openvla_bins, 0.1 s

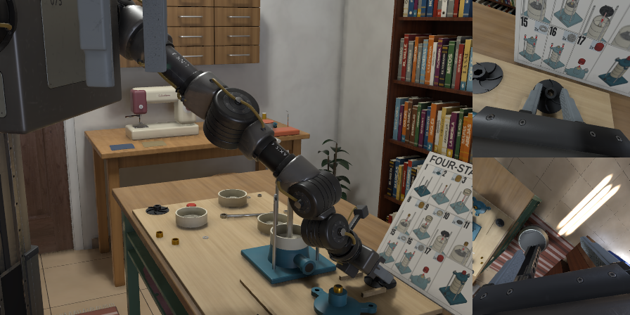R -94 -83 472, 0 97 26, -22 25 -94, 110. L 316 255 1161, 67 53 53, 49 23 -84, 36. Base. Camera 579, 0 -97 -26

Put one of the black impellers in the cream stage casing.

128 128 128 128 128 128 255 128 128 128 128 128 128 41 128 128 128
